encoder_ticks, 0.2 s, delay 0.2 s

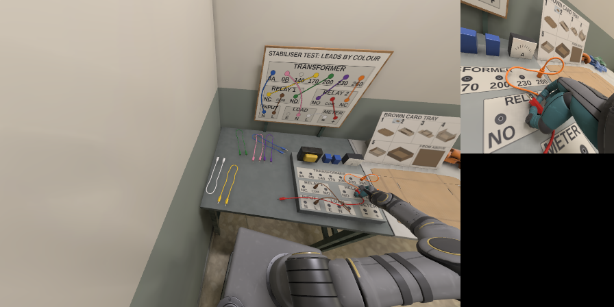R joints 75 66 40 84 -38 8 19, 509 -346 47, 25 28 -93, 75 -66 0, 2, tips 16 28 90, 16 47 91, 6 38 53. Torso joints 598. Base. Camera 13 177 765, 62 17 -77, 26 -97 0
2902,2798,2506,2999,1613,2135,2266,2,16,28,90,16,47,91,6,38,53,598,0,0,2048

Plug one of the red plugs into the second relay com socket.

2908,2805,2512,2998,1612,2136,2261,0,15,31,89,15,44,89,6,38,55,598,0,0,2048
